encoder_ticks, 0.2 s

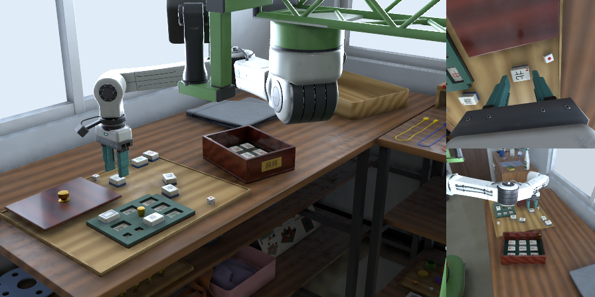R joints 35 85 -95 78 -94 84 -45, 874 59 54, 0 0 -100, 100 -3 0, 48. Torso joints 312. Base. Camera -253 926 675, 61 -70 -38, -76 -65 -1
2452,3015,962,2934,982,2999,1531,48,312,0,0,2048

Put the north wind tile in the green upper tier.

2449,3007,956,2930,975,2991,1531,48,312,0,0,2048
